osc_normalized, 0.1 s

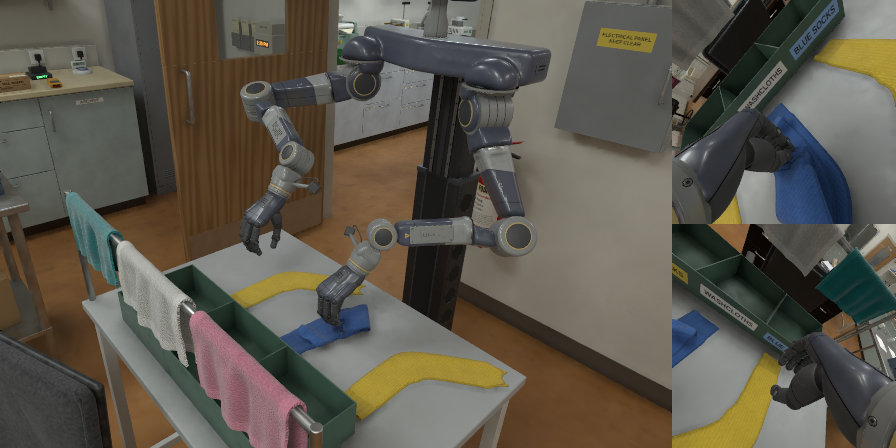R 518 -81 154, 0 0 -100, 100 2 0, 33, tips 15 23 124, 21 70 125, 4 71 125, -13 71 122, -28 73 109. L 474 125 40, 0 0 -100, -96 26 0, 0, tips 14 -42 124, 22 -50 125, 4 -52 127, -13 -49 122, -28 -51 110. Base. Camera 1133 829 794, -61 -65 -46, -74 67 4

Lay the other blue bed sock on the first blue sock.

[0.000, 0.000, 0.000, 0.000, 0.000, 0.000, 0.32, 0.000, 0.000, 0.000, 0.000, 0.000, 0.000, 0.000, 0.000, 0.000, 0.000, 0.000, 0.000, 0.000, 0.000, 0.000, 0.012, -0.001, -0.002, 0.000, 0.000, 0.000, 0.50, 0.002, 0.051, 0.004, 0.000, -0.039, -0.004, -0.004, -0.040, -0.002, -0.001, -0.063, 0.001, 0.011, -0.023, -0.005, 0.000, 0.000, 0.000]
